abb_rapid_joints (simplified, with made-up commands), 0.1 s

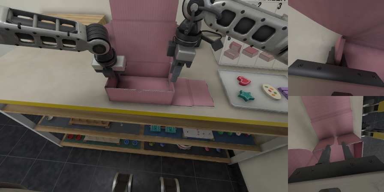R joints 87 26 -77 92 -91 97 -24, 461 -71 86, 0 9 -100, -100 0 0, 37. L joints 106 39 -116 106 77 -64 72, 498 161 22, 35 1 -94, 1 -100 0, 9. Torso joints 345. Base. Head 5 50. Camera 115 7 363, 64 6 -76, 9 -100 0
T_ROB_R: MoveAbsJ [86.5,26.3,-76.9,92.3,-90.8,97.1,-24.2], v10, fine, tool0;
T_ROB_R: g_MoveTo 36.6;
T_ROB_L: MoveAbsJ [105.9,38.9,-116.2,106.3,77.4,-63.8,71.5], v10, fine, tool0;
T_ROB_L: g_MoveTo 9.2;
Set_torso [344.6];
Set_base [0.0,0.0,0.0];
Set_head [5.0,50.0];

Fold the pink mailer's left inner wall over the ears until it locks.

T_ROB_R: MoveAbsJ [86.4,26.2,-77.1,91.8,-90.8,97.1,-24.5], v30, fine, tool0;
T_ROB_R: g_MoveTo 36.5;
T_ROB_L: MoveAbsJ [104.4,38.5,-116.9,105.8,76.4,-62.8,71.9], v80, fine, tool0;
T_ROB_L: g_MoveTo 8.8;
Set_torso [343.7];
Set_base [0.1,0.0,0.0];
Set_head [5.2,49.8];
